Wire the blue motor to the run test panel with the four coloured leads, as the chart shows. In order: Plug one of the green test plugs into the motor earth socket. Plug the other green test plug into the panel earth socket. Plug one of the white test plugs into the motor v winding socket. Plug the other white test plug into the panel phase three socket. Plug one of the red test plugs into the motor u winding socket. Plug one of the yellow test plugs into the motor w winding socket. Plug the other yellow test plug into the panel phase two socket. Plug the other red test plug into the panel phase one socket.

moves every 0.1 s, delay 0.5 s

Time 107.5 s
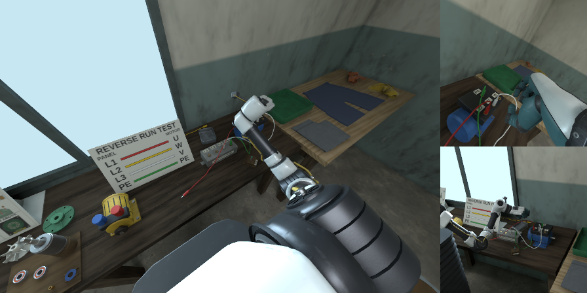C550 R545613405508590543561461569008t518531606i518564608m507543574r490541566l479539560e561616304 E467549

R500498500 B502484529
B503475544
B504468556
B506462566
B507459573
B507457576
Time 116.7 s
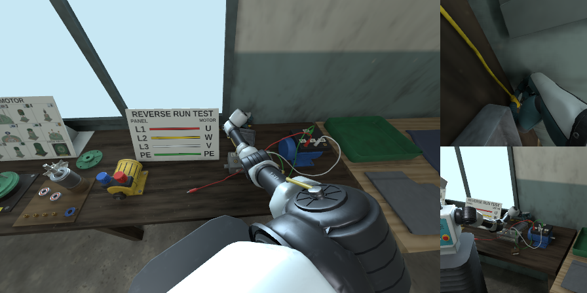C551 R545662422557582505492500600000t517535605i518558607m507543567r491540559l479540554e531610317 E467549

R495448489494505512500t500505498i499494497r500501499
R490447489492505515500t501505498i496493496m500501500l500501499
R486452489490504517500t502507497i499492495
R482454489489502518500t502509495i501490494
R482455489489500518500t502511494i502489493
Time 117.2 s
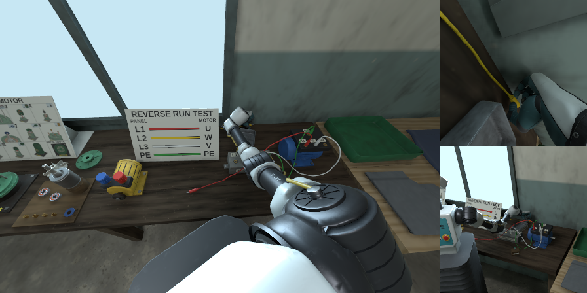C551 R545655420555583502495501600000t517536605i523557608m507544563r490542556l479541552e534611315 E467549

R481454487489497518500t502513493i503488492
R483454486491496518500t502514492i503487491
R490455487495497518500
R497456490499499518500t501515492i503485491
R503453497503498519500t501515493
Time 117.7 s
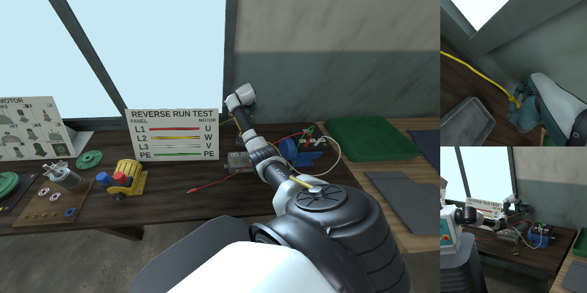C551 R539633414532594487499514599002t518535606i518558608m507545563r490543556l478542551e538604322 E467549

R504450502504496518500
R504454504504495515500
R502462502503495512500t502512494i502487492
R500479500502497507500t502511495i502488493
R500490499t501506497i501492495m500500499r500501500
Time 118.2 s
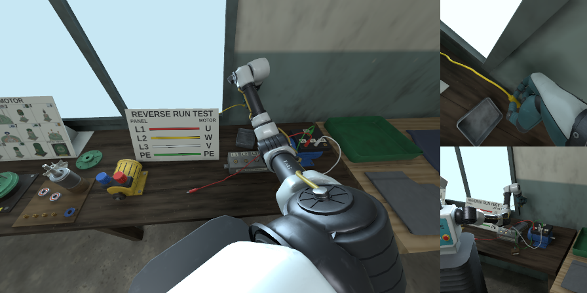C551 R533613409504598479489521597001t518536606i519557607m507545563r490543556l478542551e549596326 E467549

Ri500492496
hold
hold
hold
hold
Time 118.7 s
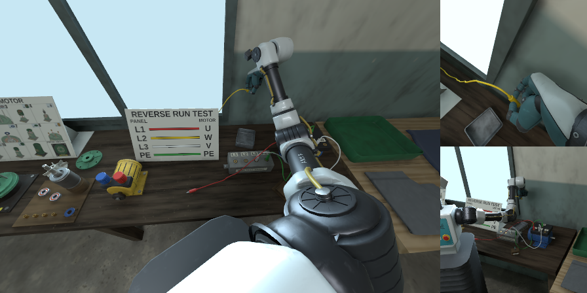C551 R533596411486598484479513597001t518536606i520557608m507545563r490543556l478542551e557588328 E467549

hold
hold
B500499497
B499496486
B497492471
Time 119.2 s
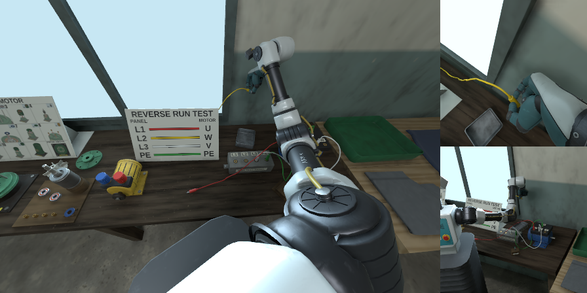C551 R533596411486598484479513597001t518535606i518557608m507545562r490543556l478542551e557588328 E467549

B495488455
B494484443
B493481434
R500498498 B493480428
B492479424
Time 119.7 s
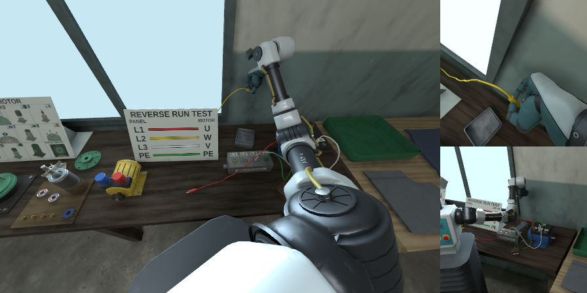C551 R533596411486598484479513597001t518535606i518557608m507545562r490543556l478542551e560588327 E467549

B492480425
B492481429
Rt501506498i502492495m500500501 B494483437
B495485448
B496489462
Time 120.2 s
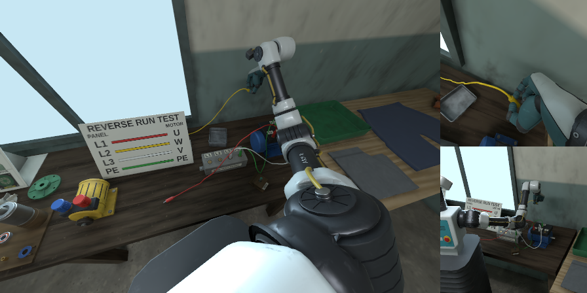C551 R533597411486598484479513597001t518535606i518557608m507545562r490543556l478542551e561588326 E467549

B498494477
hold
hold
hold
hold
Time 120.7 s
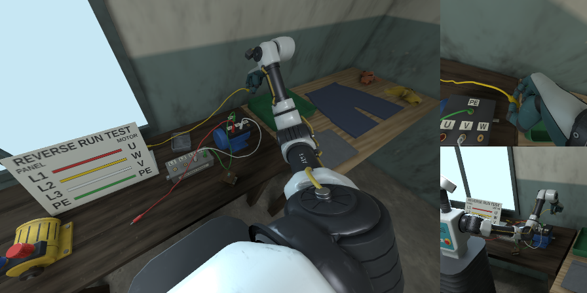C551 R533597411486598484479513597002t518535606i519557608m507545563r490543556l478542551e558589327 E467549

hold
hold
hold
hold
hold
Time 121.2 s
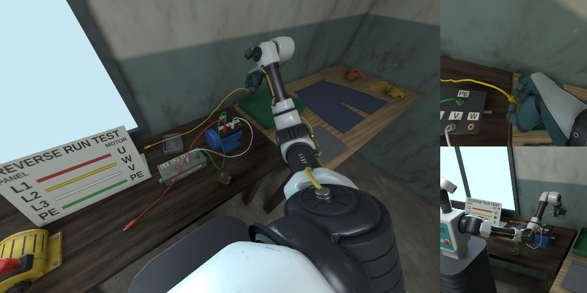C551 R533596411486598484479513597002t518534607i519557608m507545563r490543556l478542551e557589328 E467549

hold
hold
R500502498499499504500
R499505497498497508500
R499509496497496513500
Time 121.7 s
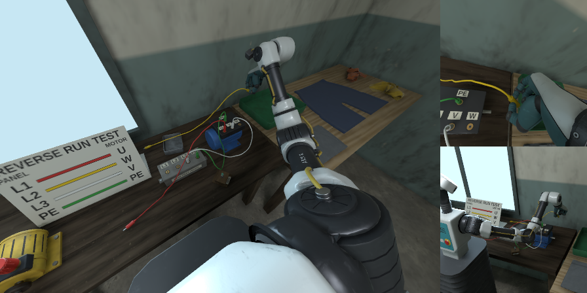C551 R533597411486598484479513597002t518534607i519557608m507545563r490543556l478542551e557588328 E467549

R498509495496495517500
R499508493495496519500t501508497i501492495
R498505492495496519500t500509496i501490494
R498503490496497519500t501511495i502489493
R497503489496498519500t501509496i502490494
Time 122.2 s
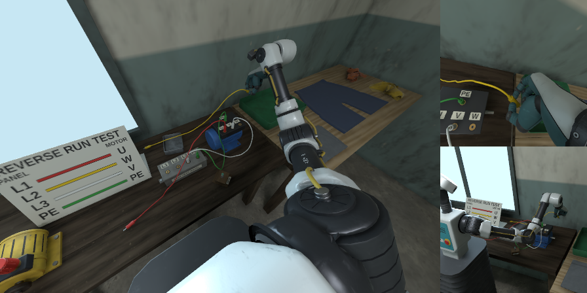C551 R533599410478596481475513596002t518534607i519557608m507545563r490543556l478542551e561588326 E467549

R497506485496499519500t501510496i502489493
R494510482495499519500t502512495i500488492
R492515478495498519500t502513494i501486491
R490517477494497519500t502512494i500487491
R491516478495497519500t502513494
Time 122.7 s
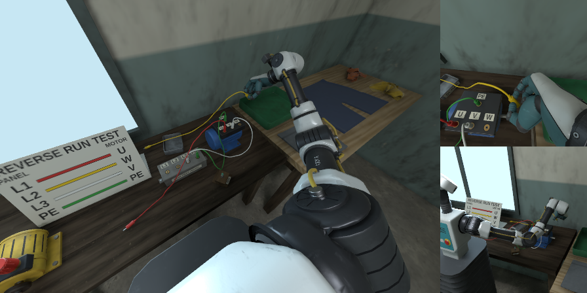C551 R530602406451582472465511593001t517535606i521557608m507545563r490543556l478542551e574585321 E467549

R491513479495497519500t502512494
R493512480496499519500t501507497i502491494m500500499
R493511481497500519500t501506498i502493495
R494514482498501514500
R493515484499501509500
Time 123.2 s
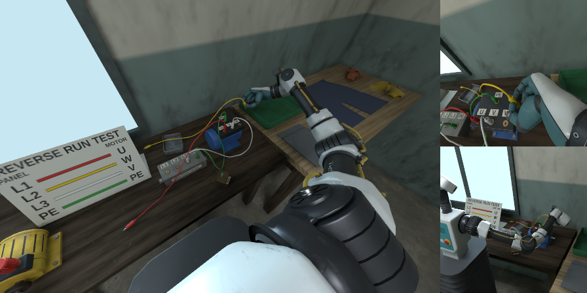C551 R526608398431563464459508591001t518535606i518557608m507545563r490543556l478542551e584583315 E467549

R495511489m500500501
hold
hold
hold
hold
